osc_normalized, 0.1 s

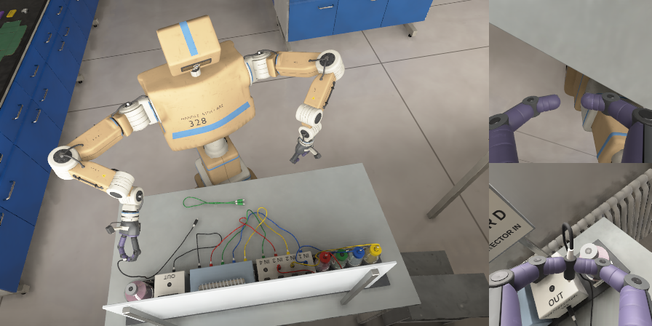R 468 -507 266, 71 -46 -54, -69 -59 -42, 6, tips 0 -12 129, 0 10 129. L 337 294 172, -13 -3 -99, 24 -97 0, 21, tips 0 19 130, 0 -19 131. Base. Camera 969 -184 1312, -53 18 -83, 44 89 -9

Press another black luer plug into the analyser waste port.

[0.059, -0.089, -0.062, -0.215, 0.006, -0.023, 1.00, 0.000, 0.000, 0.000, 0.000, 0.000, 0.000, 0.000, 0.000, 0.000, 0.000, 0.000, 0.000, 0.66, 0.000, 0.000, 0.000, 0.000, 0.000, 0.000, 0.000, 0.000, 0.000]
